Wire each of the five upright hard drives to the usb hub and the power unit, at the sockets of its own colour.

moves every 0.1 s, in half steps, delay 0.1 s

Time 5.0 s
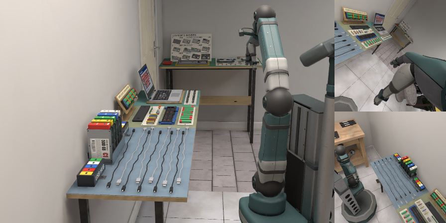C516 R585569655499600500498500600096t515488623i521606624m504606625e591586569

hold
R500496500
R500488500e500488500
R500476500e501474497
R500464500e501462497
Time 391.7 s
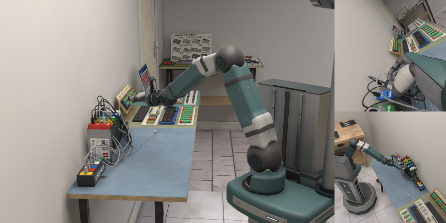C516 R451606668402510516518525595000t518539606i519553608m507544566e550550576

R445506501486498526500m500500501
R448508499491496516500
R452510501497496507500
R462510501499496503500
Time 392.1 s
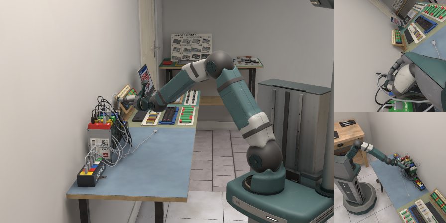C516 R439607668401496514512535593000t518539606i519553608m507544567e543555581

R473508499
R483506500500498500500
R488504501
hold
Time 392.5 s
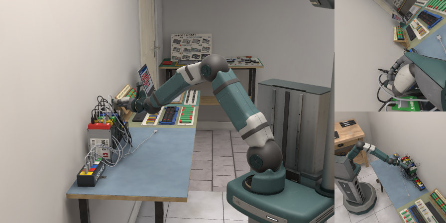C516 R433609668401495513510535593000t518539606i519553608m507544567e538559583

hold
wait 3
R501502497501500502500
R499504496504500502500
R501508494509498503500
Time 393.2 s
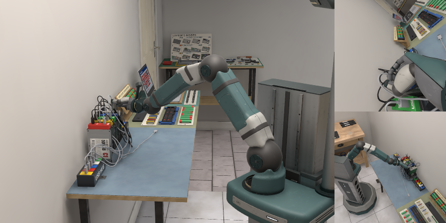C516 R433609668401495512510535593000t518539606i519553608m507544567e538559583

R501508494512498504500
R500508493511498505500
R499508496508500504500
R500510500
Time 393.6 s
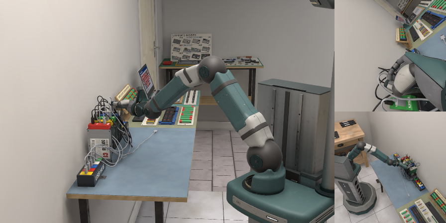C516 R433610667401491511508528596000t518539606i519553608m507544567e537560584

R501506504
R502502506
R501500502507500500500
R502502496517500500500
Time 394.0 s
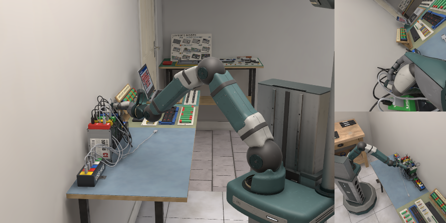C516 R433612668401490511508527596000t518539606i519553608m507544567e536561585

R500502493520500501500
R500502493516500502500
R499506496510500501500t500504498i501495497m500501499
R501510497506500501500t500505498i501494497
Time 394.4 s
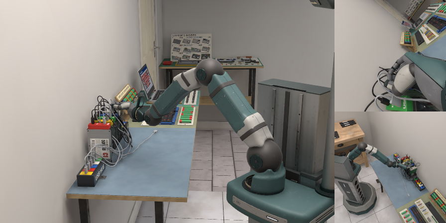C516 R434612666401488509507515599000t518538606i519553608m507544567e535563586

R501514497503500501500t500506498
R499516498t500506497i501493496
R497520499t500507497
R498522501t500508496i502492495
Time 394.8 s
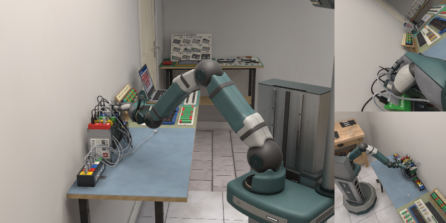C516 R434613666401487509507511599000t519539606i519553608m507544566e534564587

R500526500
R500530500t499509495i502491494
R498528501t499510495i500490494
R497530499
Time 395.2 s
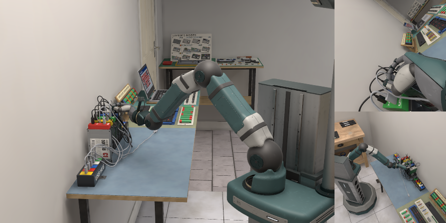C516 R434614666401487509507511599000t521538606i521553609m507544566e533565587

R497534499t498511494i501489493m500500499
R497534499t499512493i501488492
R498534501
R497504502500500500500t499514492i502487491m500500499
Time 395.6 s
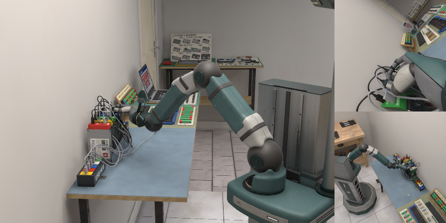C516 R434615666401487509507510599000t520538607i520553609m507544565e532565588

R496504501496500498500
Rt500515491i503486490m500500499
hold
R498508501
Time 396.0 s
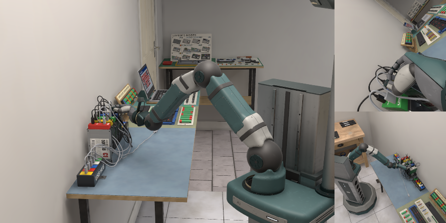C516 R434615666401487509507511599000t519539607i519553609m507544565e533565587

Rt501515491i503485489m500501499
R498500501500500500500
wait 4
R500500500
hold
hold
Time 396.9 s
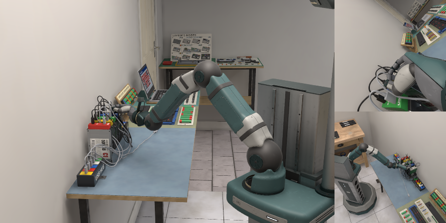C516 R434615666401487509507511599000t519539607i519553609m507545563e533565587

hold
Rt501514491i503486490
Rt500507495i501494494m500499503
Rt500497500i500504497m499498507
Rt499493501i499509499m499498509
Rt499492501i499510499
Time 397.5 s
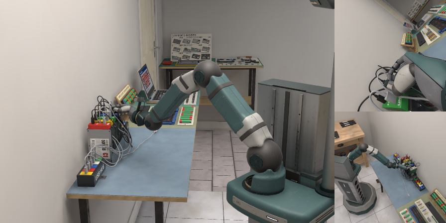C516 R434615666401487509507511599000t519538606i519555607m506544568e533565587

Rt499492501i499509501m500500505
Rt499495500i499503500
Rt499496500
R502502499i500498500
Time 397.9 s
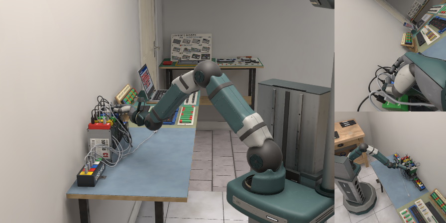C516 R434615666401487509507511599009t518530607i518564608m506543574e533565587

R512504499499502498500
R523502499t499500499
R532496498498504501500t500501500
R541490497498504501500t500503500
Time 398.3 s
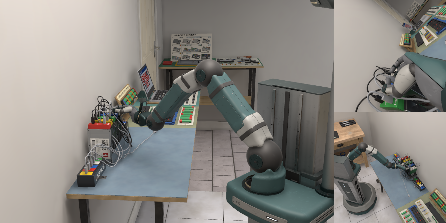C516 R437615665401488510508512599009t517529606i518563608m506543574e534563587

R547486495500504500500
R546484500502506496500t500498500i499503500
R533494517506506487500
R524506532509508477500
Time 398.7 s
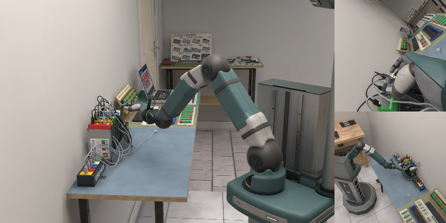C516 R446613666401490514512511599009t517530606i518564608m506543574e540559584

R520510540512508471500t500499500i500501500
R521508542514506467500
R522508540513506465500
R522508540511504466500
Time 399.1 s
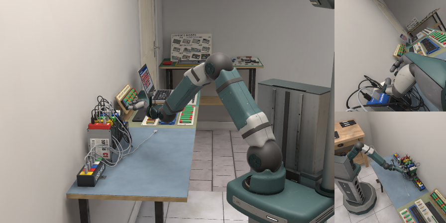C516 R451615674402511518518498598012t517528606i517566608m506543574e543558585

R521508539510504464500
R520506537510502464500
R520506537510500464500
R519506535510498464500
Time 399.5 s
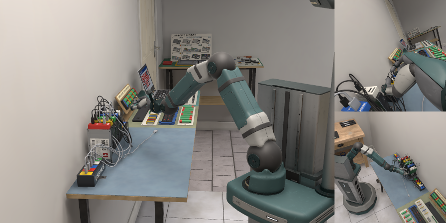C516 R455618683409534522518486597012t517528606i517566608m506543574e545557587

R519508535510498464500
R519508535510496464500
R516506535508496466500
R516506535507494464500
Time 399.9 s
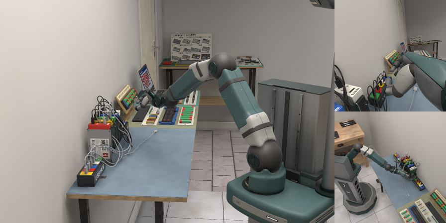C516 R459620690421556524510474596012t517528606i517566608m506543574e546558589

R516506535507492464500
R516506535508492466500
R516508535507492467500
R515510533505490465500
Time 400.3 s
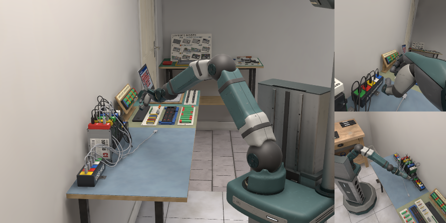C516 R463623698437574523497468595012t517528606i517566608m506543574e546560592

R515512533505488465500
R515512533505488465500
R514514532504486466500
R514518532505486468500
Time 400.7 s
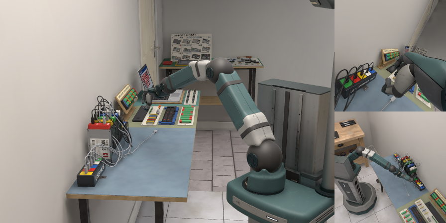C516 R467626705456587521480468592012t517528606i517566608m506543574e545564597

R513522530503484469500
R510524529502484467500
R509526528503482469500
R511530527503480469500
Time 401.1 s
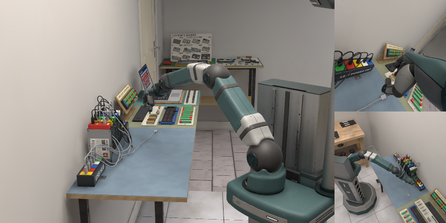C516 R470631711476595519461473588012t517528606i517566608m506543574e543570603

R512534525502480470500
R510536525502480470500
R507540522500478471500
R505542518501478473500
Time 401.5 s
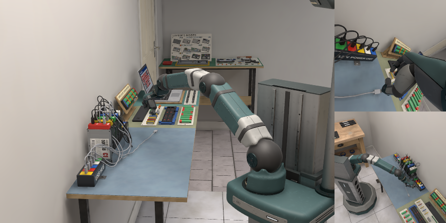C516 R473639717496598518443483580012t517528606i517566608m506543574e540580610

R507544517501478473500
R506542516500478476500
R504536514499482481500
R504528509500488486500
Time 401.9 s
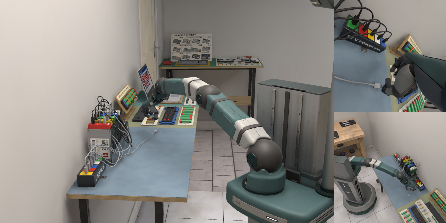C516 R475648720512597519428495570012t517528606i517566608m506543574e537593616

R503518505499492491500
R501510504499496496500
hold
R500500500
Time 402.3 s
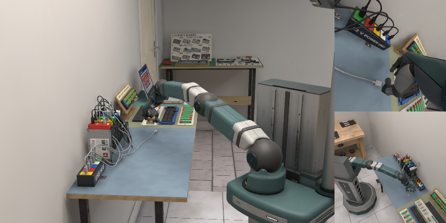C516 R476652722517597519425500566012t517528606i517566608m506543574e536601619

hold
hold
hold
R511516488
R519534478
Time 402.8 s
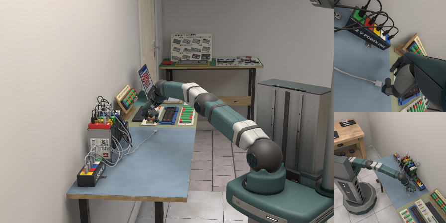C516 R476652722517597519425500566012t517528606i517566608m506543574e536601619

R514540481
R504542492
R502538499
R502532499
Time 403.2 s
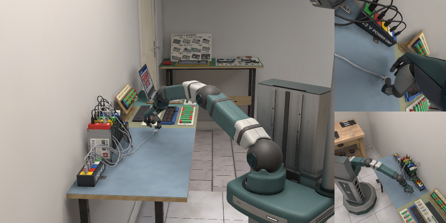C516 R478660718517597519425500566012t517528606i517566608m506543574e537593616

R500526500
R498522501
R500512500
hold
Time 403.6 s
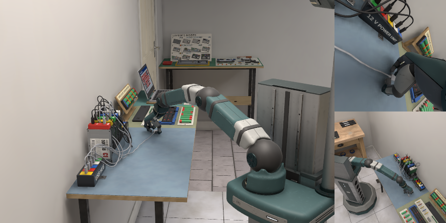C516 R478666718517597519425500566012t517528606i518566608m506543574e537596617

hold
Rt500505500i500495500
hold
hold
Ri501495500
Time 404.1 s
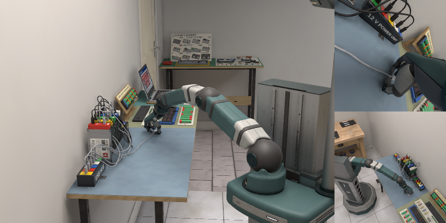C516 R478666718517597519425500566007t517531606i518563607m506543574e537596617

hold
Rt500501500i500496500
Rt500502500i500496500
Rt500503500i500496501
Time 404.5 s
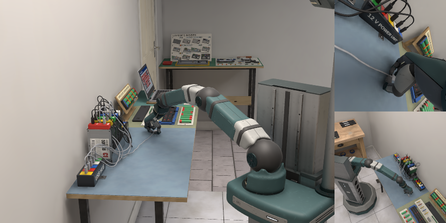C516 R478666718517597519425500566003t517533606i518559607m506543574e537596617

Rt500503500i500496501
Rt501503500i501495500
Rt501503500i501495500
Ri501495500
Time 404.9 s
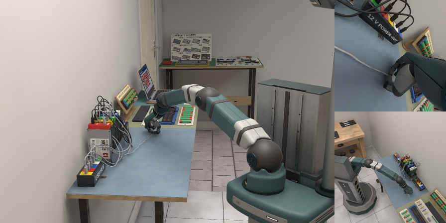C516 R478666718517597519425500566000t517536607i519556608m506543574e537596617

Rt500499499i500499499
R502506499t500502498i500496498m500500498
Rt501505497i501494497m500500497
Rm500500497
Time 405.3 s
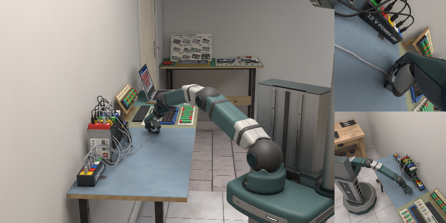C516 R478666718517597519425500566000t518537606i519554607m506543574e537596617

Rm500500497
Rt500505498m500500497
Rm500500497
Rm500500497
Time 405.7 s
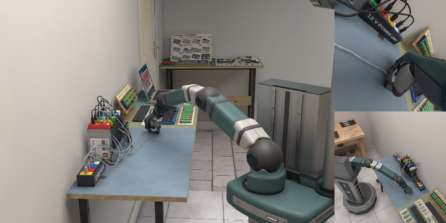C516 R478666718517597520425500566000t518537606i519553608m506543570e537596617

hold
R502502499t501506497i501493497m500500497
R502488499t501511494i502489494m500500497
R502470499t502514491i503486491
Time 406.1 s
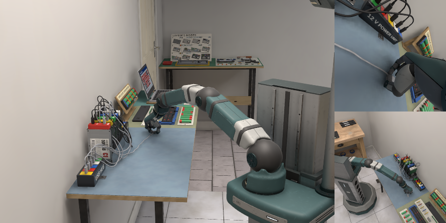C516 R478666718517597519425500566000t518537606i519553608m506543566e537595617

R499452496501500502500t501511494i502490493m500501498
R497446488501504504500t500506497i501494496m500501498
R495444479497514514500
R495448472497522521500m500501499
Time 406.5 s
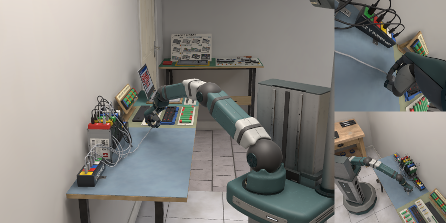C516 R478656716514597519427498568000t518538606i519552608m506544563e538590615

R496452469498524526500t500504498i501496497
R495456467496526527500t500503499i501496498m500500502
R494458470495526528500
R495460472495524528500t501504498i501495497m500499503
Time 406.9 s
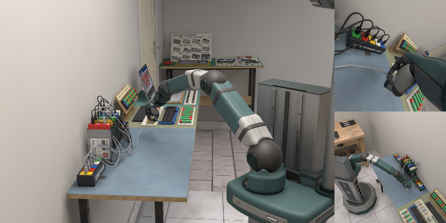C516 R476646709498599515442487580000t518538606i519553608m506545564e541577608

R495462472495524528500
R497464471495522528500t501506497i501494496m500500499
R497464473495522528500
R497466473493522529500
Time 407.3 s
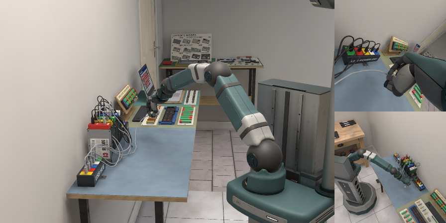C516 R475637703480597513461479590000t518538606i519552608m506544565e544568601

R497468473493522529500
R497466473494520531500
R497466473494520531500t501507497i502493496m500501499
R497468473491518530500
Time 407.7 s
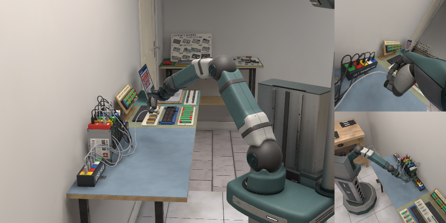C516 R473630698460591514481477596000t518538606i519552608m506544564e547561595

R495470475491518530500
R496470476492518532500
R496470476492518532500
R495470475490516531500
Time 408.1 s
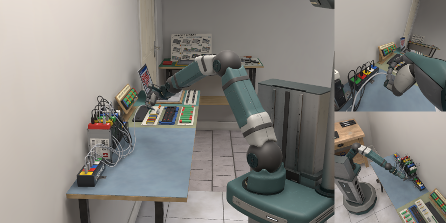C516 R472622692441580515500481598000t519538606i522552608m506545563e550556588

R492470474490514531500
R489472473491514533500
R487472473491512533500
R483472475489512534500
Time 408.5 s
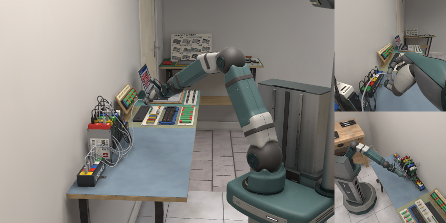C516 R469616687425564517514490598000t519538606i522552608m506545563e553553583

R480472477489510534500
R476474478489510534500
R468478481486508533500
R463484484486506533500
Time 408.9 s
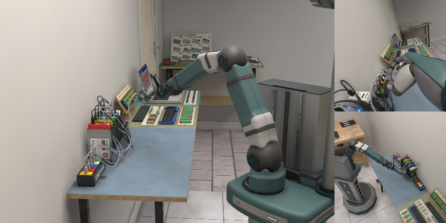C516 R464609682413545519523503597000t519538606i522552608m506545563e553551579

R454490490487506535500
R451494492487504535500
R447500497485504534500
R446502498483502533500
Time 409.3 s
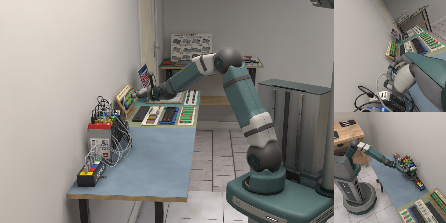C516 R454606680405523519524520595000t519538606i522552608m506545563e550552580

R447506500487502531500
R448506499489500527500
R450508500492498517500
R452510501496496508500
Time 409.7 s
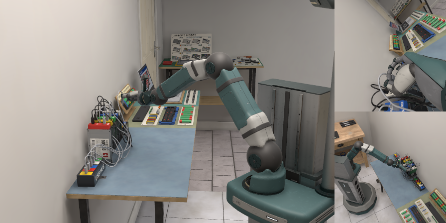C516 R442606680402505519519534592000t519539606i522552608m506545563e543557584

R462510501
R474508501500498500500
R483504500500498500500
R490504499
